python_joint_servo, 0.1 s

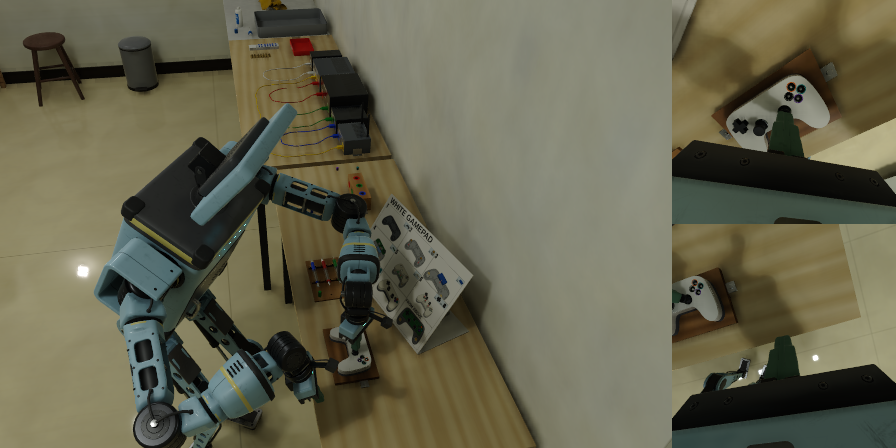R joints 86 51 -60 117 -115 85 29, 513 -215 122, 31 17 -94, 49 -87 0, 0. L joints 106 12 -89 82 -101 86 58, 528 14 66, 1 -1 -100, -21 -98 1, 0. Torso joints 406. Base. Camera 834 -957 1364, -28 72 -64, 93 38 2
right.servo_j([1.507, 0.891, -1.043, 2.043, -2.001, 1.486, 0.509])
right.gripper.move(0.000)
left.servo_j([1.853, 0.213, -1.560, 1.424, -1.756, 1.502, 1.007])
left.gripper.move(0.000)
torso.move(0.406)
base.move(0.000, 0.000, 0.000)

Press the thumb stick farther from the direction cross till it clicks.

right.servo_j([1.506, 0.890, -1.044, 2.040, -2.002, 1.485, 0.509])
left.servo_j([1.864, 0.277, -1.559, 1.515, -1.746, 1.509, 1.033])
torso.move(0.407)
